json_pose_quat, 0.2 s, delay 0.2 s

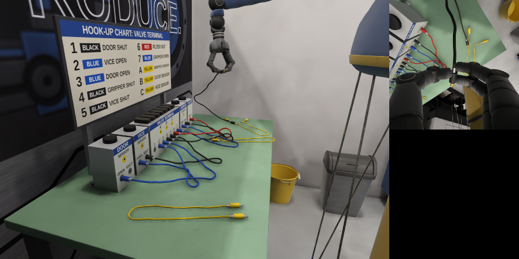R 485 -713 1143, -9 23 -97, -94 -35 0, 5, tips 0 -16 158, 15 11 160, -15 13 160. Base. Camera 673 596 1287, -3 -94 -33, -100 3 0
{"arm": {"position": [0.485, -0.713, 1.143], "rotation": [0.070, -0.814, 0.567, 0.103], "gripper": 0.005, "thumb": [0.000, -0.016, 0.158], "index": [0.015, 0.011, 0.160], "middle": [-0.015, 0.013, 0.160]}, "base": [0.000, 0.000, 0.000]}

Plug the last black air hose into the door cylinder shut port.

{"arm": {"position": [0.460, -0.682, 1.267], "rotation": [0.113, -0.725, 0.669, 0.121], "gripper": 0.000, "thumb": [0.000, 0.005, 0.144], "index": [0.015, -0.007, 0.149], "middle": [-0.015, -0.005, 0.149]}}
